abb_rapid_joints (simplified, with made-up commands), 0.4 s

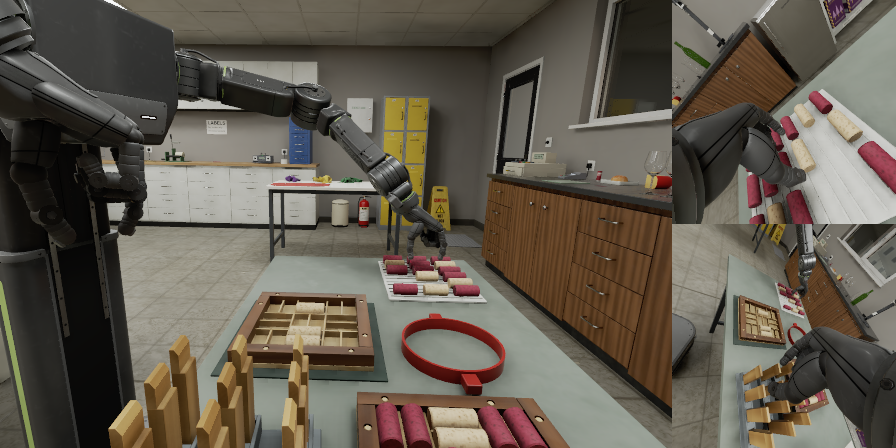R joints 85 79 -93 106 116 -57 -52, 452 -300 243, 0 0 -100, 34 94 0, 15, tips 12 20 104, 13 60 105, 5 36 62, -9 34 55, -18 32 50. L joints 82 36 -121 65 54 -37 80, 652 302 71, -1 -1 -100, -94 -33 1, 37, tips 12 -5 105, 12 -73 105, 6 -37 62, -8 -34 55, -18 -33 50. Torso joints 787. Base. Camera 709 -477 301, -33 92 -21, 94 34 2
T_ROB_R: MoveAbsJ [85.4,78.7,-93.4,106.5,115.7,-56.7,-52.4], v10, fine, tool0;
T_ROB_R: g_MoveTo 15.5;
T_ROB_R: Set_thumb [12.3,19.8,104.0];
T_ROB_R: Set_index [12.8,59.8,105.0];
T_ROB_R: Set_middle [5.5,36.0,62.1];
T_ROB_R: Set_ring [-8.6,34.1,54.9];
T_ROB_R: Set_little [-18.1,32.4,49.8];
T_ROB_L: MoveAbsJ [81.7,35.8,-121.1,64.8,54.0,-36.9,80.4], v10, fine, tool0;
T_ROB_L: g_MoveTo 36.6;
T_ROB_L: Set_thumb [12.4,-5.5,104.5];
T_ROB_L: Set_index [12.3,-72.6,105.4];
T_ROB_L: Set_middle [5.6,-36.6,61.9];
T_ROB_L: Set_ring [-8.5,-33.9,55.4];
T_ROB_L: Set_little [-17.6,-32.9,50.3];
Set_torso [787.4];
Set_base [0.0,0.0,0.0];

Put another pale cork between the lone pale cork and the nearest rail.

T_ROB_R: MoveAbsJ [85.7,78.8,-93.2,106.5,115.8,-57.1,-52.2], v10, fine, tool0;
T_ROB_R: g_MoveTo 15.4;
T_ROB_R: Set_thumb [12.5,20.3,104.0];
T_ROB_R: Set_index [12.8,59.7,105.0];
T_ROB_R: Set_middle [5.5,36.1,62.2];
T_ROB_R: Set_ring [-8.6,34.2,55.0];
T_ROB_R: Set_little [-17.5,32.5,49.2];
T_ROB_L: MoveAbsJ [81.3,34.3,-123.4,61.7,55.3,-34.4,80.6], v40, fine, tool0;
T_ROB_L: g_MoveTo 36.9;
T_ROB_L: Set_thumb [12.8,-4.9,104.5];
T_ROB_L: Set_index [13.0,-72.1,105.4];
T_ROB_L: Set_middle [5.6,-37.0,61.4];
T_ROB_L: Set_little [-17.3,-32.9,50.4];
Set_torso [784.8];
Set_base [0.0,0.1,0.0];
